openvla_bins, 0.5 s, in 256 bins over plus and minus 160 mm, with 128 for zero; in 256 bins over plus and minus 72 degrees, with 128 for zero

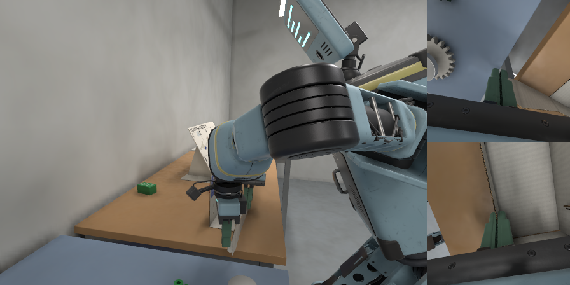R 120 225 894, -11 99 -12, -96 -7 27, 1. L 31 244 618, -2 99 17, -5 -17 98, 1. Base. Camera 407, 2 -98 -17

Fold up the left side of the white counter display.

128 128 128 128 128 128 1 132 126 137 126 211 142 0 128 128 128
